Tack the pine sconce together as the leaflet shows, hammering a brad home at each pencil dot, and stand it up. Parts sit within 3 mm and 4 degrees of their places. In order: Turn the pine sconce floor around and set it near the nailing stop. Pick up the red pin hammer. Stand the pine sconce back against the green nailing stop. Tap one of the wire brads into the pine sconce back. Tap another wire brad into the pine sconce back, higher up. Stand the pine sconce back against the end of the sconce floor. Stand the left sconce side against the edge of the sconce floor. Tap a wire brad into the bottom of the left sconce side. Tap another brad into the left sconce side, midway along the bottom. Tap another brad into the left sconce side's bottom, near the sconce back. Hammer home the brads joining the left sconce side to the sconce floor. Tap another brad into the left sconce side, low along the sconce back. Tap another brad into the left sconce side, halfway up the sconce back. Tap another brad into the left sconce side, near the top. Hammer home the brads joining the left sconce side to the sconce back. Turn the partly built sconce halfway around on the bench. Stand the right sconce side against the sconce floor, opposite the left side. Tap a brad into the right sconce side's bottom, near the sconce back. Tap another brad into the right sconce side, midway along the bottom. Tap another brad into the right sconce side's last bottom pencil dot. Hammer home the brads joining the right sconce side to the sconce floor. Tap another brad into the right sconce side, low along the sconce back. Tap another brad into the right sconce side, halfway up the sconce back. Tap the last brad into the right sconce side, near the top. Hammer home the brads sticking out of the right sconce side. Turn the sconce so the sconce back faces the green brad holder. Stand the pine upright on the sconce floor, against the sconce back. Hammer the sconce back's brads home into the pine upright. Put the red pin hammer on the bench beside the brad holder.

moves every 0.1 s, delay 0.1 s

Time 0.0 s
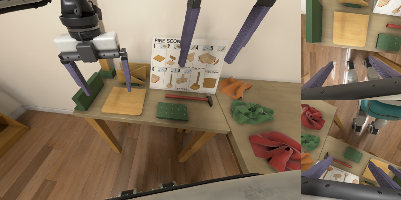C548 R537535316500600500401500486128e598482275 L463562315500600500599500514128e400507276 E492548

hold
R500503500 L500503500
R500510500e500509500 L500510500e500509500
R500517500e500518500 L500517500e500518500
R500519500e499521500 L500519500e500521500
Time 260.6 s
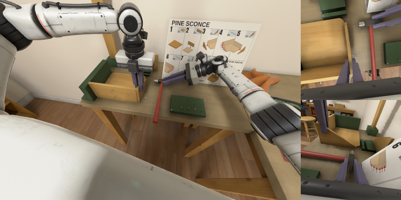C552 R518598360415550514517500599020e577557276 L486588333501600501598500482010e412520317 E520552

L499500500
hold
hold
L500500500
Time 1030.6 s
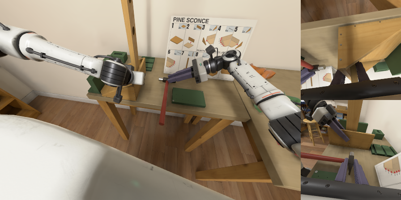C552 R523590356415550515517500599020e588559271 L482591356512569571402499517029e402521313 E520552

R499522501
R499520501499500501500
R499512501500500500510
R499506500
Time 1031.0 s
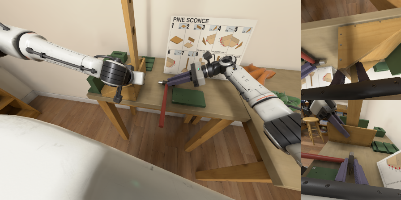C552 R523597356415550515517500599020e586561271 L482591356512569571402499517029e402521313 E520552

R500503500
hold
hold
hold
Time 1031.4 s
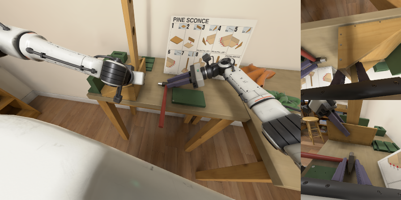C552 R523598356415550515517500599030e585561271 L482591356512569571402499518029e402521313 E520552

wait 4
R500501502
hold
hold
hold
R503499500
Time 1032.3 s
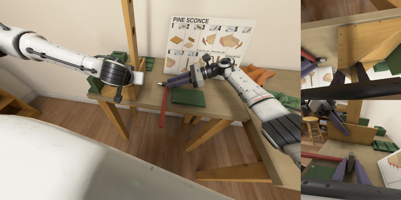C552 R523598356415550515517500599030e585561271 L482591356512569571402499518029e402521313 E520552

R506499500
R506502501
R505506502
R501507502
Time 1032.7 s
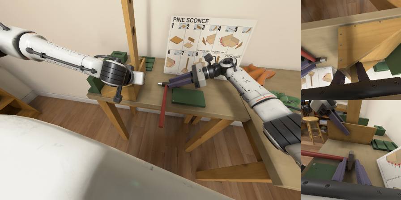C552 R525598356415550515517500599030e586561271 L482591356512569571402499518029e402521313 E520552

R497505502
R496506502500501500500
R495505502
R496504501
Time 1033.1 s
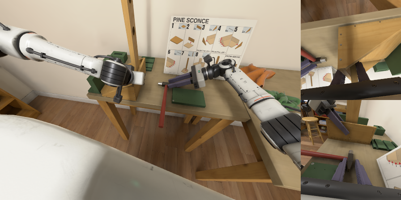C552 R525599357414549515517500598030e585561272 L482591356512569571402499518029e402521313 E520552

hold
hold
R499502501500501500469
hold
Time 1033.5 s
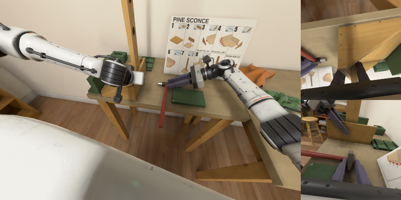C552 R524600357415550515518500598030e584562272 L482591356512569571402499518029e402521313 E520552

hold
hold
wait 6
R500499501
R500496501
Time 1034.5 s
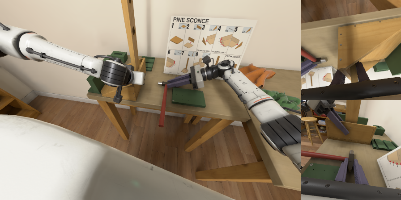C552 R524600357414549516518500598020e585562271 L482591356512569571402499518029e402521313 E520552

R500490501
R499485501
R499489501
R499495500
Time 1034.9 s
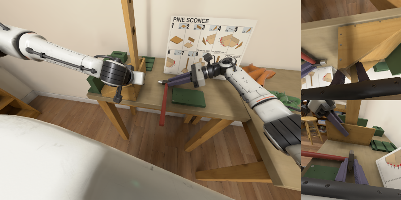C552 R524596357415550516518499598020e586561271 L482591356512569571402499518029e402521313 E520552

hold
R500500501498500500500
R500500501
hold
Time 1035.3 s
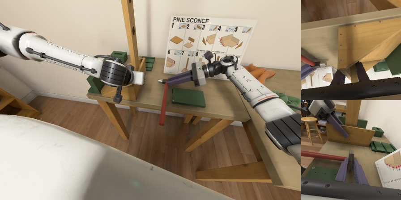C552 R524595357415550516518499598020e586560271 L482591356512569571402499518029e402521313 E520552

R499500500499500501500
hold
hold
hold
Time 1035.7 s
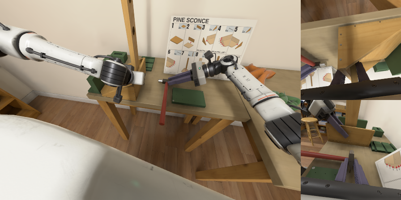C552 R524595357415550516518500598020e586560271 L482591356512569571402499518029e402521313 E520552

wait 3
R494483496499501500500
R487468492
R476472495499501501500
R466485499
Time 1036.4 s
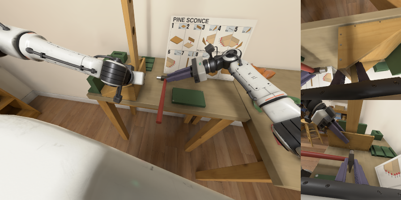C552 R520586355415550517520500598020e590560270 L482591356512569571402499518029e402521313 E520552

R461492502
R464495504500500501500
R473497503500500502500
R482498502
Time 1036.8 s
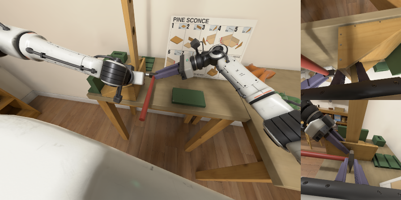C552 R504583355415549517520500598020e585559272 L482591356512569571402499518029e402521313 E520552

R486500502499500502500
R486500502500500503500
R481499502500500504500
R477498502500500504500
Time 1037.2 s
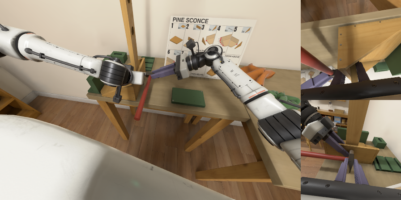C552 R501583356414547518520500598020e582560273 L481591356512569571402500517029e401521312 E520552

R477498501
R476498501 L497509500
hold
hold
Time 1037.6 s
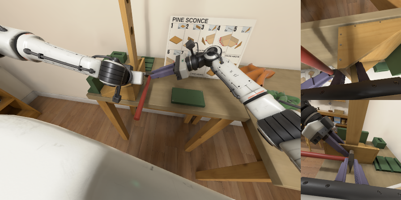C552 R500583356413547518520500598020e582560273 L481591356513569571402500517029e400522312 E520552

hold
R486498501499499501500
R499499500499500499500 L497509500
R516500499499500499500
R535502498
